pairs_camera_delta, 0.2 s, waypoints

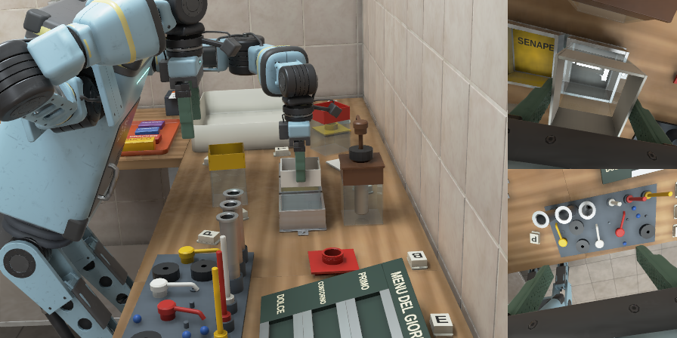R -111 -84 1270, 6 94 33, -2 33 -94, 110. L 107 1 1643, 5 94 33, -4 33 -94, 91. Base. Camera 684, -6 -94 -33

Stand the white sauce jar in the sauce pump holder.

R: rotation rx=+0.1 ry=-0.1 rz=+0.1 | L: rotation rx=+0.2 ry=-0.3 rz=-0.4 grip=+11 | base forward=-1 left=+0 turn_left=+0.0
